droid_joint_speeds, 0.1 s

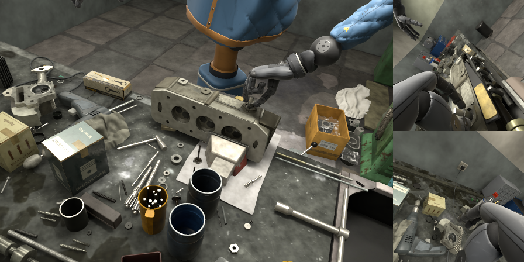R joints 106 0 -105 85 -112 74 -89, 524 79 367, 0 0 -100, 100 0 0, 96, tips 17 -13 122, 29 106 123, 6 107 125, -18 107 121. L joints 70 117 -123 128 -4 10 35, 218 426 181, 31 5 -95, -64 75 -17, 6, tips 20 -31 123, 25 -63 125, 6 -45 63, -14 -43 57. Torso joints 503. Camera 712 892 647, -42 -61 -68, -87 49 9

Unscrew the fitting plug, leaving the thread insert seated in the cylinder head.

[-0.01, 0.00, -0.01, 0.00, -0.01, -0.01, 0.01, 0.00, 0.000, 0.000, 0.000, 0.000, 0.000, 0.000, 0.000, 0.000, 0.000, 0.000, 0.000, 0.000, -0.76, -0.53, 0.99, -0.73, -1.16, 1.53, 0.37, 0.90, 0.000, 0.000, 0.000, 0.000, 0.000, 0.000, 0.000, 0.005, 0.015, 0.000, 0.005, 0.015, 0.006]
